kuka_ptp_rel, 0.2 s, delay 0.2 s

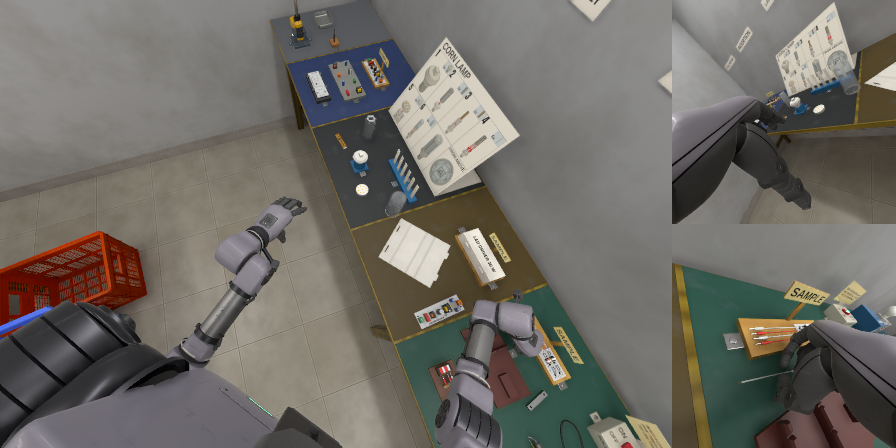R joints 18 9 48 -33 -68 100, 473 -465 2, 0 -2 -100, 1 -100 2, 0, tips 15 36 109, 22 58 109, 5 43 74, -11 40 66, -27 38 59. L joints -29 6 124 1 -38 5, 379 290 160, 34 0 -94, -94 0 -34, 96, tips 15 12 123, 26 -105 124, 5 -106 125, -16 -106 122, -40 -102 103. Torso joints 598. Base. Camera 208 29 885, 31 19 -93, 52 -85 0

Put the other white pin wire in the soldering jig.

R: PTP_REL {A1 0.04, A2 0.07, A3 0.06, A4 0.09, A5 -0.05, A6 -0.11}
R: GRIP(0.0)
R: SET_thumb({thumb_x 0.6, thumb_y 3.7, thumb_z -0.5})
R: SET_index({index_x -0.3, index_y -3.2, index_z -0.3})
